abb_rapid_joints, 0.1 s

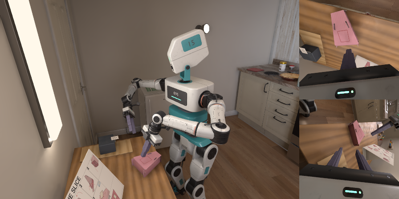R joints 73 72 -84 120 -71 40 -106, 437 -136 133, 24 73 -64, 56 44 71, 55. L joints 85 47 -81 109 -101 75 -117, 515 141 142, 31 -23 -92, 2 97 -24, 0. Torso joints 383. Base. Camera 934 922 846, -49 -79 -38, -84 55 -6
T_ROB_R: MoveAbsJ [72.8,72.2,-83.7,119.7,-70.9,40.0,-105.7], vmax, fine, tool0;
T_ROB_R: g_MoveTo 55.0;
T_ROB_L: MoveAbsJ [84.6,46.9,-80.8,108.8,-101.3,75.5,-116.6], vmax, fine, tool0;
T_ROB_L: g_MoveTo 0.0;
Set_torso [382.5];
Set_base [0.0,0.0,0.0];

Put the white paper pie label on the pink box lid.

T_ROB_R: MoveAbsJ [71.1,74.7,-79.1,112.3,-60.3,46.4,-126.2], vmax, fine, tool0;
T_ROB_R: g_MoveTo 63.0;
T_ROB_L: MoveAbsJ [84.6,46.8,-80.8,108.7,-101.3,75.5,-116.6], vmax, fine, tool0;
T_ROB_L: g_MoveTo 0.2;
